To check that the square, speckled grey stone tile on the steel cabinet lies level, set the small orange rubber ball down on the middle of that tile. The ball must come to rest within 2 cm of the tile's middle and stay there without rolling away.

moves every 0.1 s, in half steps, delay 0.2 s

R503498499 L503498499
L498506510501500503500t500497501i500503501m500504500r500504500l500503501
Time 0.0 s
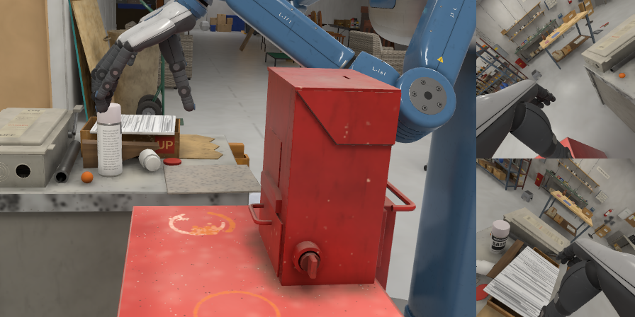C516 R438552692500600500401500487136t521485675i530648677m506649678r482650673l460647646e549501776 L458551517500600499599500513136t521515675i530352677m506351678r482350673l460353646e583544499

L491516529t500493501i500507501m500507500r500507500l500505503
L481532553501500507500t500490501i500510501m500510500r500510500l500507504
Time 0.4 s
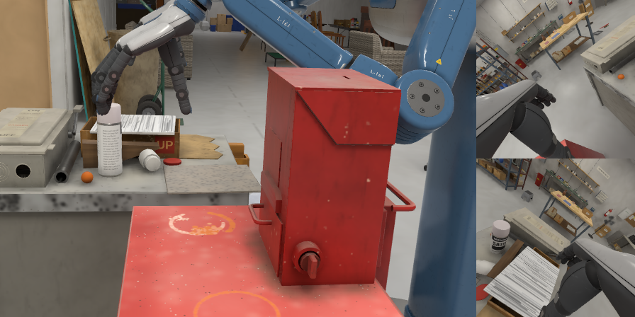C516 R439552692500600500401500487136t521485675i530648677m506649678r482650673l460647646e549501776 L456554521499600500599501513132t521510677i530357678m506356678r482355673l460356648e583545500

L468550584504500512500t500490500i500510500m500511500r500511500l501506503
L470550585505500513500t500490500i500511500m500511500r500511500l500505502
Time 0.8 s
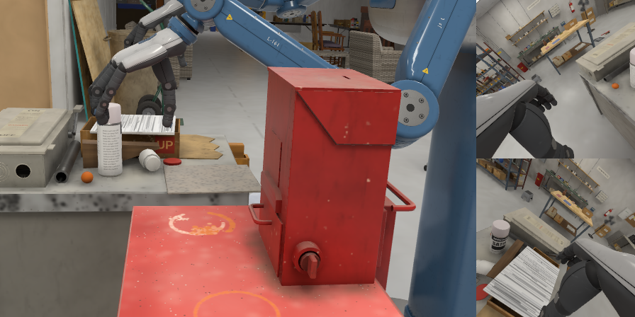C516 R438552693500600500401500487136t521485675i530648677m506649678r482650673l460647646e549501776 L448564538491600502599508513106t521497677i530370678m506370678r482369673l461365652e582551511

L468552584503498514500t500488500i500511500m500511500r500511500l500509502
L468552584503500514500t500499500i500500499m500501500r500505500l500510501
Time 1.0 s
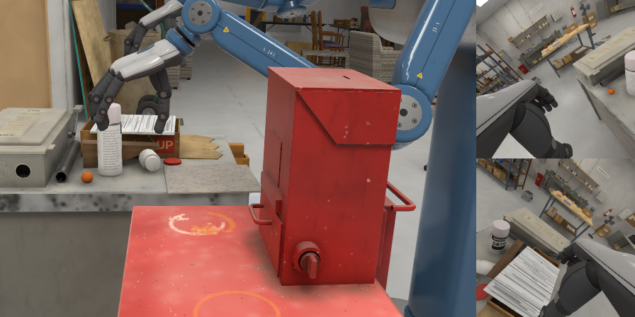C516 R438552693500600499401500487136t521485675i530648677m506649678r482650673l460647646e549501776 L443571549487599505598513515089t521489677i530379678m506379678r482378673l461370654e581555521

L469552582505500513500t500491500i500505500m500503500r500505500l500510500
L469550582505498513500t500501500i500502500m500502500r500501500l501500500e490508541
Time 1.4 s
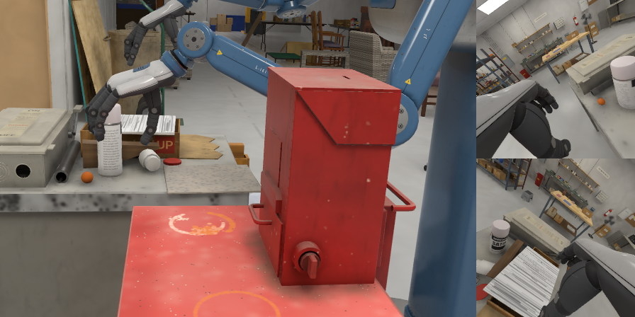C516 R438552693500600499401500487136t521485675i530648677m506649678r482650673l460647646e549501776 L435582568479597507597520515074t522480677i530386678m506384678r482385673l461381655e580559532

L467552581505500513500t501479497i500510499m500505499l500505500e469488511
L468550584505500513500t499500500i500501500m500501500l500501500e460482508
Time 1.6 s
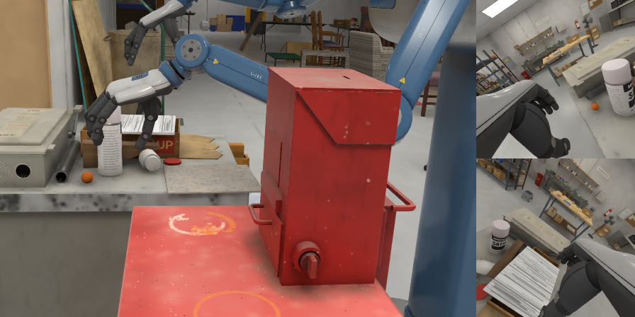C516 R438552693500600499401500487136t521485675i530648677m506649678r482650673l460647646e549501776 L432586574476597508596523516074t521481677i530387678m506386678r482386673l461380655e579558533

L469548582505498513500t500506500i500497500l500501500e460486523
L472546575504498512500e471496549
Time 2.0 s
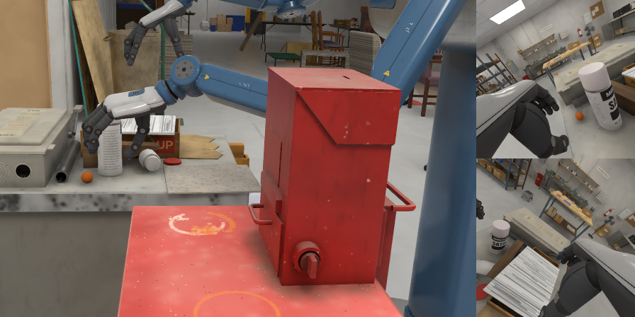C516 R438552692500600500401500487136t521485675i530648677m506649678r482650673l460647646e549501776 L423599593467594510594531517069t521478676i530388678m506388678r482386673l461384655e571556538

L485522537e482498544
R503496497 L492512520e486496529
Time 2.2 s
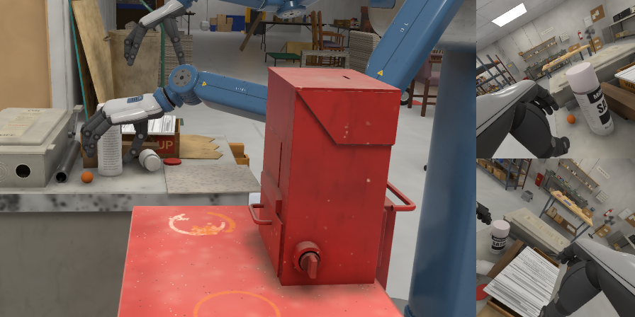C516 R438552693500600499401500487136t521485675i530648677m506649678r482650673l460647646e549501776 L421601598465593511593532517070t522479676i530387678m506388678r482386673l461384655e571556542

Le491496516
hold
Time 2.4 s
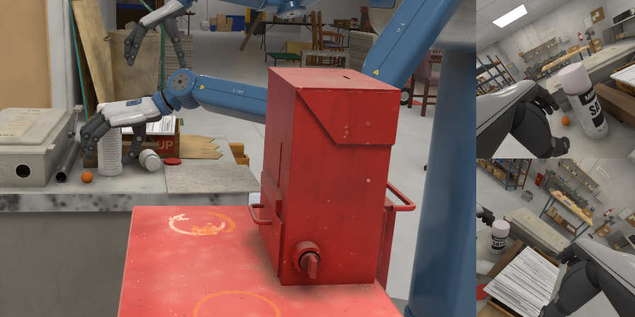C516 R438552693500600499401500487136t521485675i530648677m506649678r482650673l460647646e549501776 L419604602465593512593533518071t522479676i530387678m506388678r482386673l461384655e569556546

L503498499
Lt500499500
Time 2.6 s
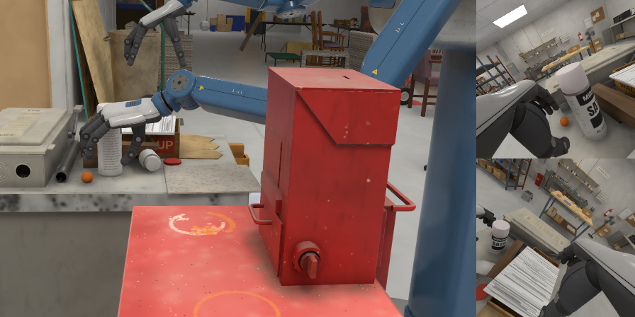C516 R438552692500600499401500487136t521485675i530648677m506649678r482650673l460647646e549501776 L419604603464593512593533518071t522479676i530387678m506388678r482386673l461384655e569556547

L488504497t500496500i500504500m500504500r500504500l500503500
L469516492t500495500i500507500m500505500r500507500l500507500
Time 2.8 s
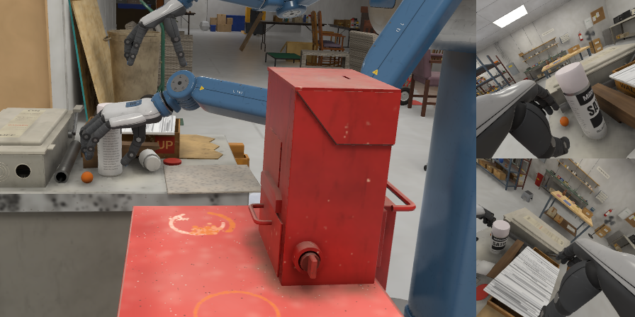C516 R438552692500600499401500487136t521485675i530648677m506649678r482650673l460647646e549501776 L419604603464593512593533518071t522479676i530387678m506388678r482386673l461384655e569556548

L456528491i500510500m500505500r500510500l500510500
L457536493t500496500i500505500m500505500r500505500l500505500
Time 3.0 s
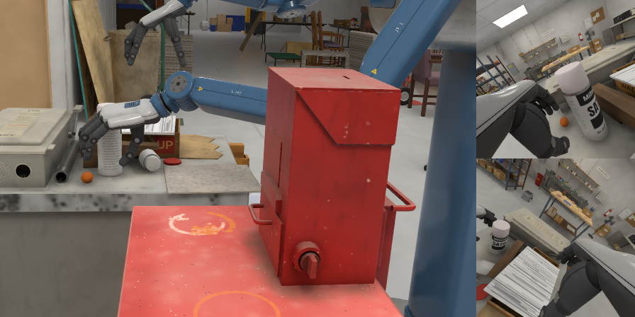C516 R439552693500600499401500487136t521485675i530648677m506649678r482650673l460647646e549501776 L417605602464593512593534518067t522477676i530389678m506390678r482388673l461386655e568556548

L465534496t500497500i500504500m500505500r500504500l500504500
L476528501501498503500t500497500
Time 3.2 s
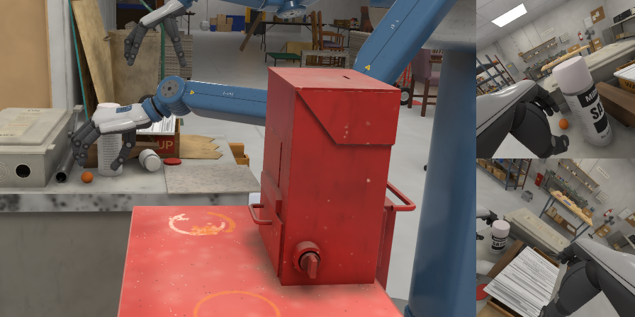C516 R438552693500600499401500487136t521485675i530648677m506649678r482650673l460647646e549501776 L412609602465593512593533518059t522475676i530396678m506393678r482394673l461392655e564553550

L485520500t499497500
L494516500t500498500i500501500
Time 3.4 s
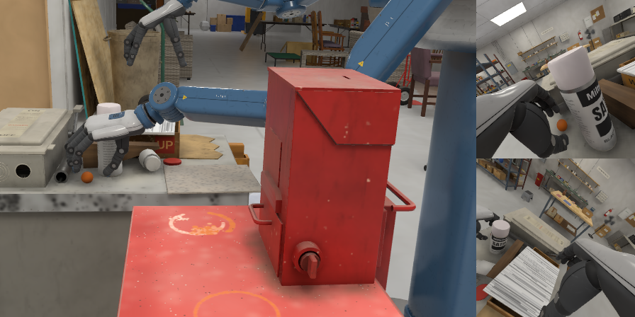C516 R438552692500600499401500487136t521485675i530648677m506649678r482650673l460647646e549501776 L408613602465593512593533518055t522473676i530397678m506396678r482396673l461393655e561551553

L498506499t500489498i500506499m500503499
L501502498t500498500i501500500m500501500
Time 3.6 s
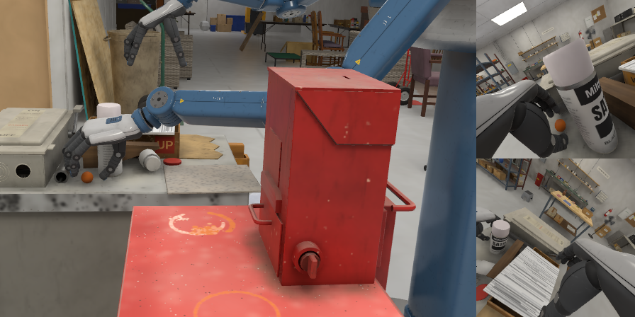C516 R438552692500600499401500487136t521485675i530648677m506649678r482650673l460647646e549501776 L407615602464593512592533518053t521471676i530398678m506397678r482397673l461394655e559550555

Lt500494500i500503500m500502500
Lt500504502i500497501m500499501
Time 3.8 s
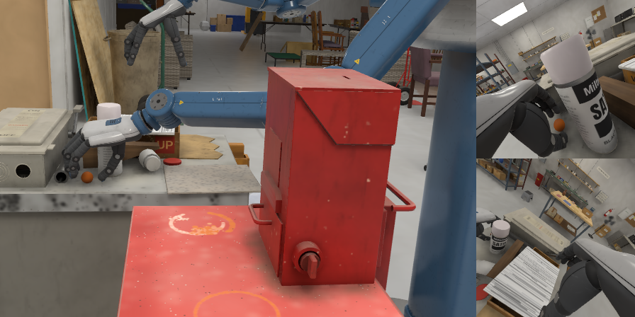C516 R438552693500600499401500487136t521485675i530648677m506649678r482650673l460647646e549501776 L406616602464592512592534518045t522466676i530401677m506399677r482397673l461394655e559550556

Lt500503500
Lt500504500
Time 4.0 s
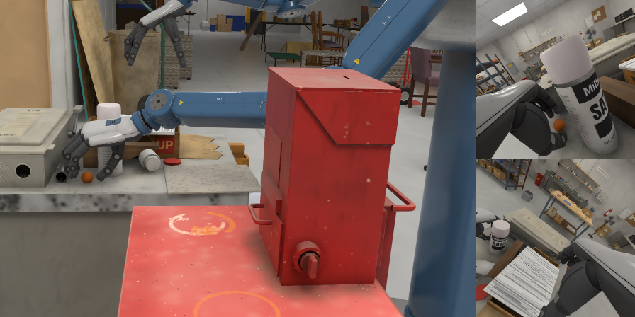C516 R438552693500600499401500487136t521485675i530648677m506649678r482650673l460647646e549501776 L406616602464592512592534518045t522466676i530400678m506399678r482397673l461394655e559550556

hold
L503494497
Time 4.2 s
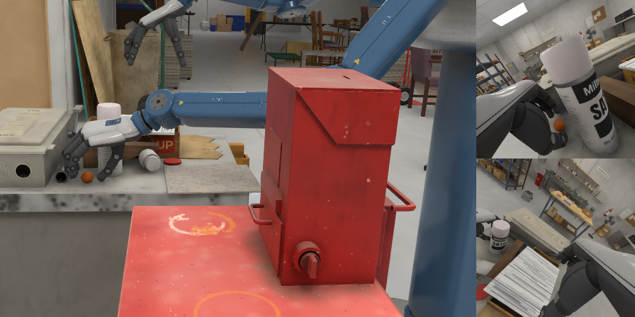C516 R438552693500600499401500487136t521485675i530648677m506649678r482650673l460647646e549501776 L406616602464592512592534518049t521468677i530399678m506398678r482397673l461394655e559550556

L506494496
hold
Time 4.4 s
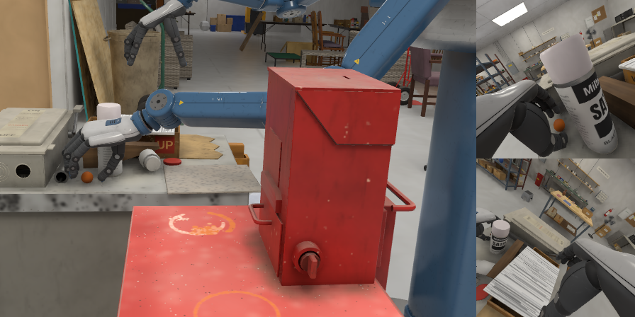C516 R438552693500600499401500487136t521485675i530648677m506649678r482650673l460647646e549501776 L406616602464592512592534518050t521469676i530399678m506398678r482397673l461394655e559550556

hold
L501496498
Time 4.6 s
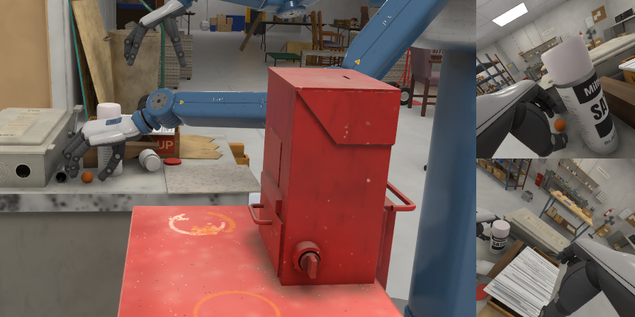C516 R438552693500600499401500487136t521485675i530648677m506649678r482650673l460647646e549501776 L407616602464592512592534518050t521469676i530398678m506398678r482397673l461394655e559550556

Lt500499501i500503500m500502500r500502500l500502500
L501500498t500495501i500506500m500506500r500505500l500505500
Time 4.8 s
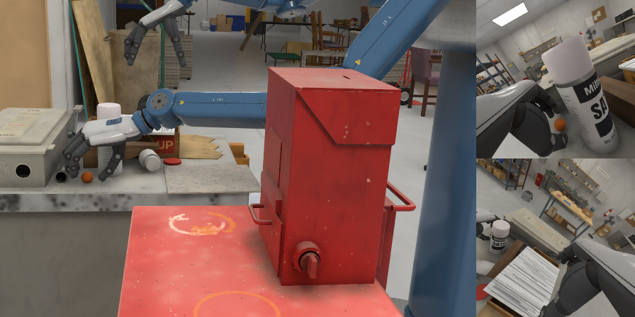C516 R438552692500600499401500487136t521485675i530648677m506649678r482650673l460647646e549501776 L407616602464592512592534518050t521469676i530398678m506398678r482397673l461394655e559550556

L501504498500502500500t500492500i500509500m500509500r500508500l500508500
L500504500t500489500i500511500m500511500r500510500l500510500
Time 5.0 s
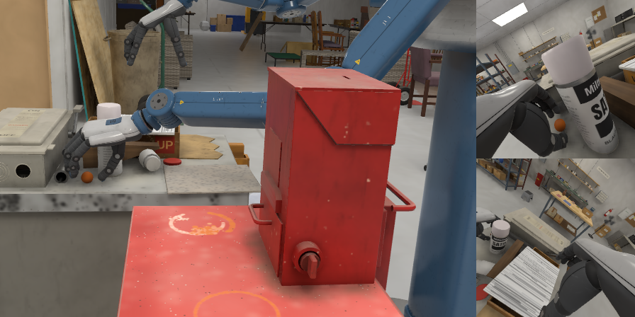C516 R438552693500600499401500487136t521485675i530648677m506649678r482650673l460647646e549501776 L406616602464592512592534518048t521469677i530400678m506399678r482398673l461395655e559550556

L501502498t500489500i500511500m500511500r500511500l500511500
L503502499t500489500i500506500m500506500r500511500l500511500
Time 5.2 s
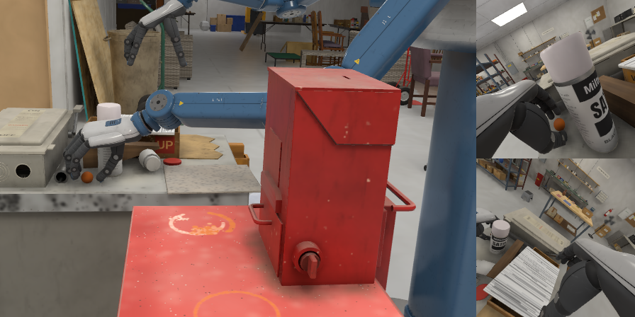C516 R438552693500600499401500487136t521485675i530648677m506649678r482650673l460647646e549501776 L406617602464592512592534518034t522462677i530407678m506407678r482405673l461402655e558550556

Lt500495500i500506500m500506500r500505500l500505500
L503500499t500497499i500503499m500501499r500505500l500505500
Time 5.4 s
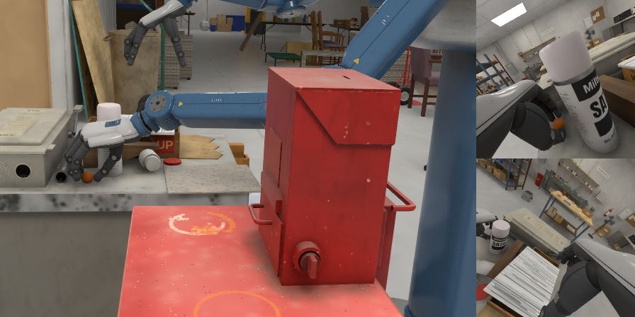C516 R438552692500600499401500487136t521485675i530648677m506649678r482650673l460647646e549501776 L406617602464592512592534518025t522458677i530412679m506412679r482410673l460408655e558550556

Lt500496498i500505498m500502498r500504500l500504500
L503488497e489494495
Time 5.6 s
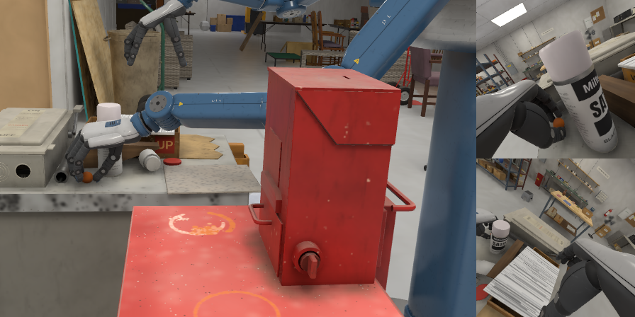C516 R438552693500600499401500487136t521485675i530648677m506649678r482650673l460647646e549501776 L406617602464592512592534518023t522457678i530412679m506413679r482414673l460412655e558550556

L508472497i500503499m500501499
L523452492m500501500
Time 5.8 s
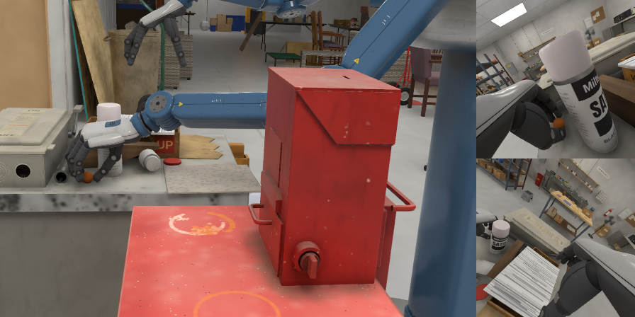C516 R438552693500600499401500487136t521485675i530648677m506649678r482650673l460647646e549501776 L406617602464592512592534518023t522457677i530413678m506413678r482417673l460415655e558550557

L543446490501500498500
L570454481500502494500
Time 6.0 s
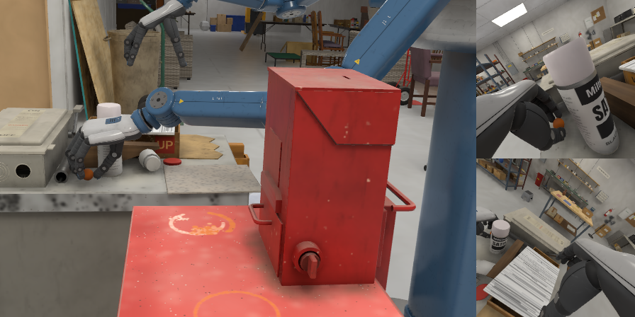C516 R438552692500600499401500487136t521485675i530648677m506649678r482650673l460647646e549501776 L408612601464592512592534518023t521457677i530413678m506413678r482418673l460416655e560551553

L594470476502502490500e553524439
L606484478501502487500e557522439
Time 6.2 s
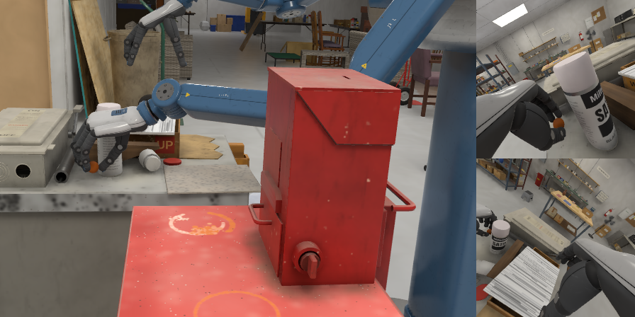C516 R438552692500600499401500487136t521485675i530648677m506649678r482650673l460647646e549501776 L414607600465593512593533518023t521457677i530413678m506412678r482418673l460416655e565554548

L609490486502504486500
L608494499502504484500
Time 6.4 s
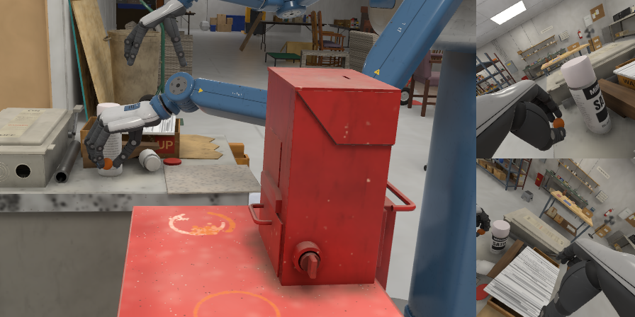C516 R439552692500600499401500487136t521485675i530648677m506649678r482650673l460647646e549501776 L426605597468594512594529518023t521457677i530413678m506412678r482418673l460416655e573557541

L610498506503504482500
L608498516503504482500e545512475
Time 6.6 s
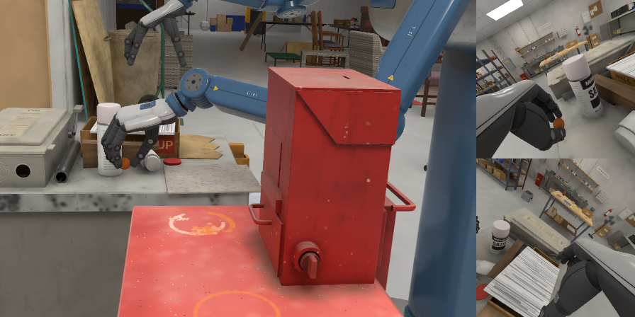C516 R438552692500600499401500487136t521485675i530648677m506649678r482650673l460647646e549501776 L437604597473595513595525517023t521457677i530413678m506412678r482418673l460416655e580559536

L608498522503504482500e541510480
L604500532500504483500
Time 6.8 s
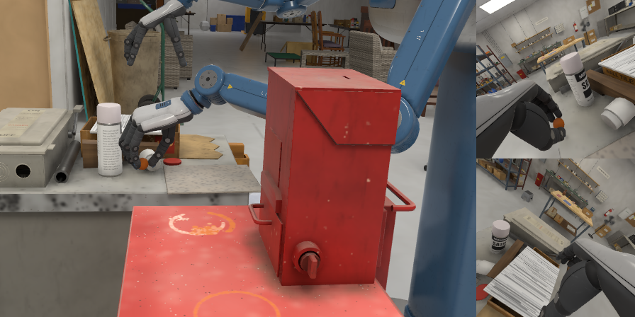C516 R438552693500600499401500487136t521485675i530648677m506649678r482650673l460647646e549501776 L446604598477596514596520516023t521457677i530413678m506412678r482418673l460416655e583561535

L601504539500504483500
L596506550501504481500
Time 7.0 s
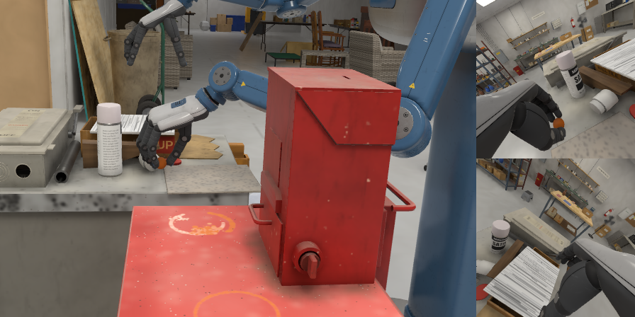C516 R438552693500600499401500487136t521485675i530648677m506649678r482650673l460647646e549501776 L457604601483597515598515516023t521457677i530413678m506412678r482418673l460416655e589562533

L591508557503504482500
L579508556502504486500e516510524
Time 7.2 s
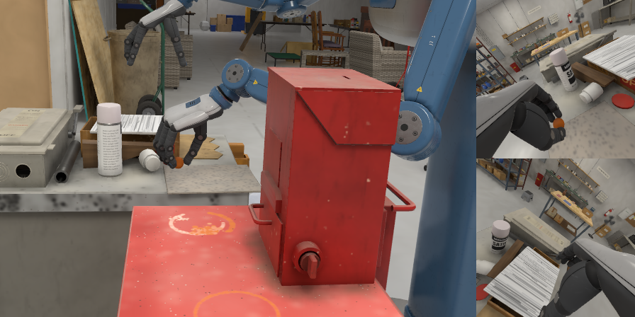C516 R438552692500600499401500487136t521485675i530648677m506649678r482650673l460647646e549501776 L468605606488598516598510515023t521457677i530413678m506412678r482418673l460416655e594564533

L566508551501504487500e511508522
L547506539e506506522
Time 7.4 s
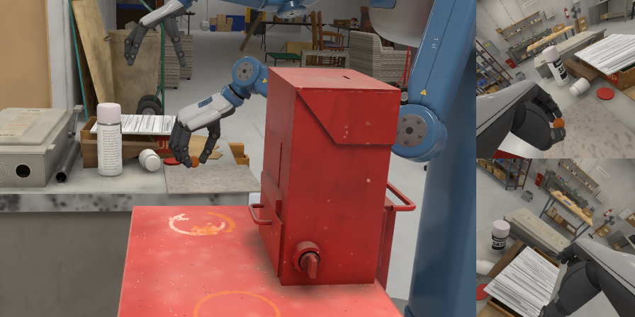C516 R438552693500600499401500487136t521485675i530648677m506649678r482650673l460647646e549501776 L479606613494598517599503513023t521457677i530413678m506412678r482418673l460416655e600566537

L534504529e508506518
L520502515e502502512
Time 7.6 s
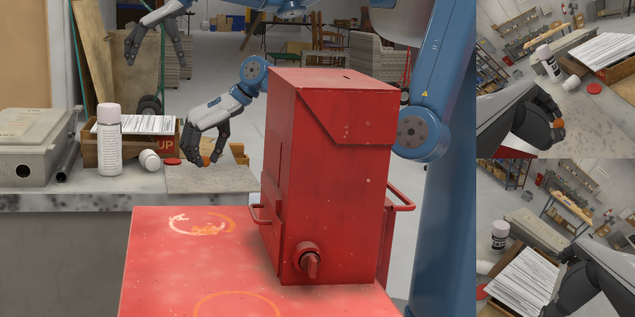C516 R438552693500600499401500487136t521485675i530648677m506649678r482650673l460647646e549501776 L483607617497598517599501513023t521457677i530413678m506412678r482418673l460416655e600566537

Le495500507
hold
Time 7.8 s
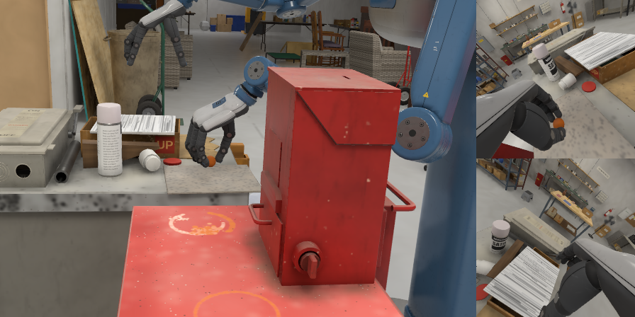C516 R438552693500600499401500487136t521485675i530648677m506649678r482650673l460647646e548501776 L486607620497598517599500513023t521457677i530413678m506412678r482418673l460416655e602567539

hold
L501518503
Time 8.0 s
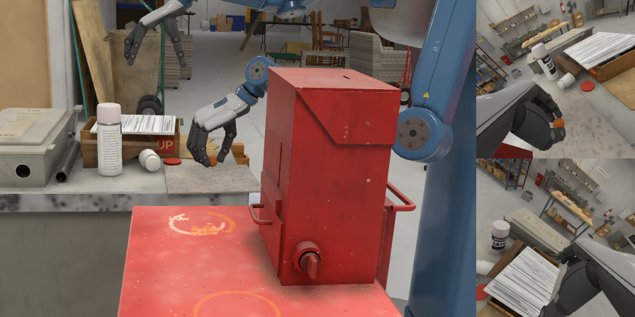C516 R438552693500600499401500487136t521485675i530648677m506649678r482650673l460647646e548501776 L487608620498599517599500512023t521457677i530413678m506412678r482418673l460416655e602567540

L500538504
L500540504
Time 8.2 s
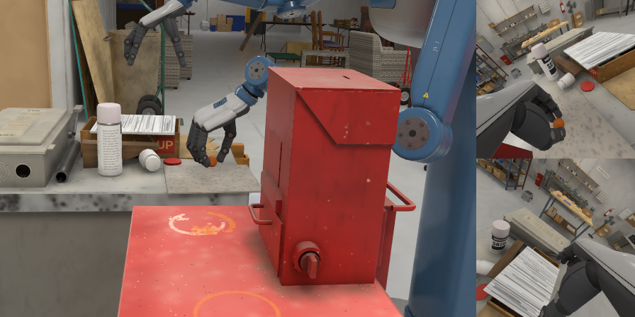C516 R438552692500600499401500487136t521485675i530648677m506649678r482650673l460647646e548501776 L486608620498598517599500512023t521457677i530413678m506412678r482418673l460416655e602567540

L500526500500498500500
L503514499
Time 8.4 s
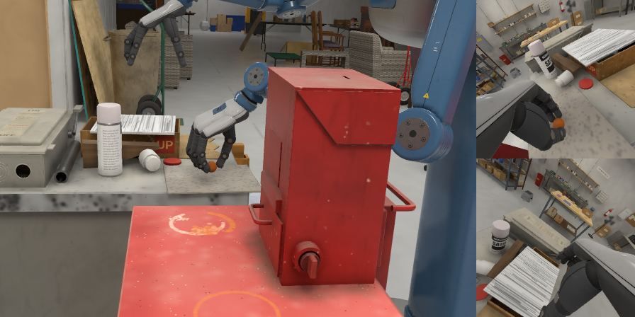C516 R438552693500600499401500487136t521485675i530648677m506649678r482650673l460647646e549501776 L486613621498599517599500512023t521457677i530413678m506412678r482418673l460416655e603568540

L503508499
L503502499
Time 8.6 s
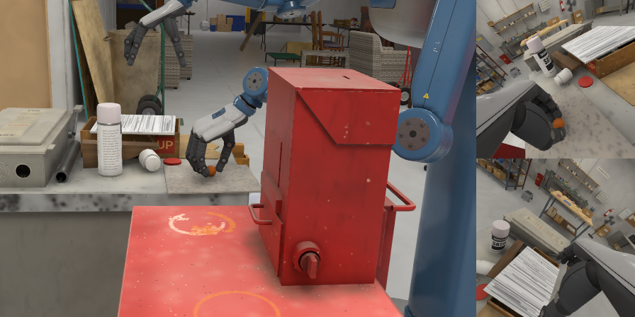C516 R438552693500600499401500487136t521485675i530648677m506649678r482650673l460647646e549501776 L486616621499599517599499513023t521457677i530413678m506412678r482418673l460416655e603568541

hold
Lt502495499i499504499
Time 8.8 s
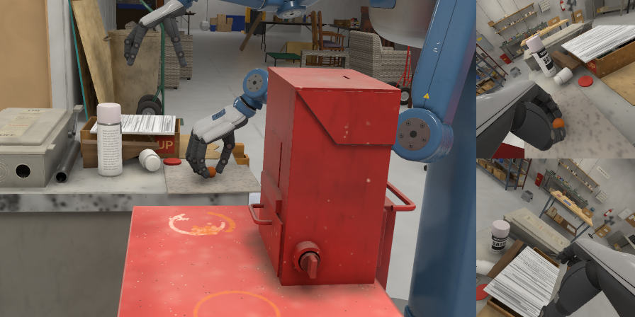C516 R438552693500600499401500487136t521485675i530648677m506649678r482650673l460647646e549501776 L486616621498599517599500513023t521457677i530413678m506412678r482418673l460416655e603568542

hold
Lt501496499i499503499
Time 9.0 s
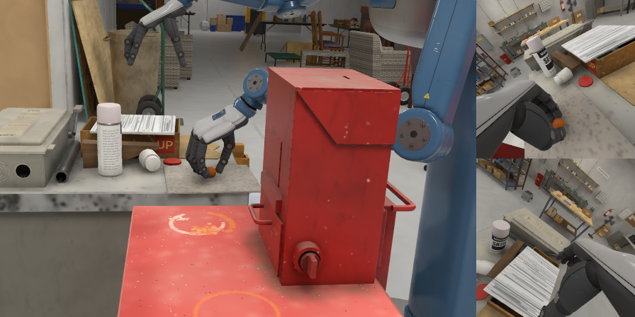C516 R438552693500600499401500487136t521485675i530648677m506649678r482650673l460647646e549501776 L486616621498599517599500513023t521457677i530413678m506412678r482418673l460416655e603568542

Lt499499500i500501500m500501500
L503498497502500501500t499500500i501500500m500499500
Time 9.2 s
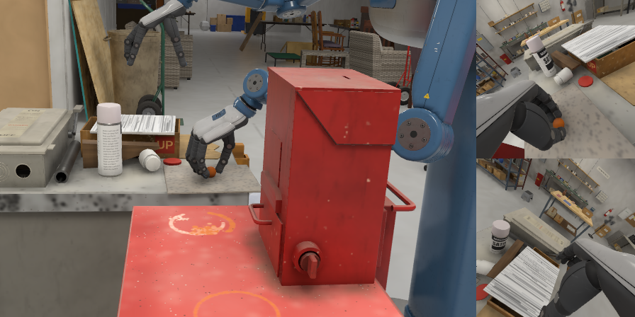C516 R438552693500600499401500487136t521485675i530648677m506649678r482650673l460647646e548501776 L486616621498599517599500513023t522457677i530413678m506413678r482418673l460416655e603568542

Lt499501500i501499500r500499500l500499500
Li500499500m500498500r500498500l500498500
